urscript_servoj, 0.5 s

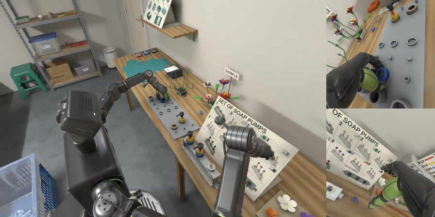R joints 100 55 -63 92 -105 95 -147, 530 -309 270, 0 0 -100, 100 0 0, 96, tips 15 -12 123, 21 106 124, 4 106 125, -13 107 122, -28 104 102. L joints 76 61 -70 51 114 -75 -65, 546 477 24, 0 0 -100, -65 76 0, 35, tips 15 -23 124, 24 -73 125, 6 -73 125, -10 -40 64, -21 -39 57. Torso joints 271. Base. Camera 134 -522 849, 29 71 -65, 89 -45 -9
servoj([1.7528, 0.9518, -1.0936, 1.6015, -1.8300, 1.6662, -2.5670]) # right
rq_move(0) # right
set_thumb([0.015, -0.012, 0.123]) # right
set_index([0.021, 0.106, 0.124]) # right
set_middle([0.004, 0.106, 0.125]) # right
set_ring([-0.013, 0.107, 0.122]) # right
set_little([-0.028, 0.104, 0.102]) # right
servoj([1.3323, 1.0686, -1.2299, 0.8880, 1.9816, -1.3037, -1.1422]) # left
rq_move(162) # left
set_thumb([0.015, -0.023, 0.124]) # left
set_index([0.024, -0.073, 0.125]) # left
set_middle([0.006, -0.073, 0.125]) # left
set_ring([-0.010, -0.040, 0.064]) # left
set_little([-0.021, -0.039, 0.057]) # left
set_torso([0.271])
set_base([0.000, 0.000, 0.0000])

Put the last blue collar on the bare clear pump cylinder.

servoj([1.7499, 0.9543, -1.0938, 1.6056, -1.8303, 1.6638, -2.5654]) # right
servoj([1.4726, 1.0863, -1.2618, 0.9457, 1.9573, -1.3850, -1.0382]) # left
rq_move(204) # left
set_thumb([0.017, -0.045, 0.118]) # left
set_index([0.023, -0.060, 0.122]) # left
set_middle([0.006, -0.060, 0.122]) # left
set_ring([-0.010, -0.040, 0.058]) # left
set_little([-0.020, -0.040, 0.053]) # left
set_torso([0.272])
set_base([0.000, 0.000, -0.0002])
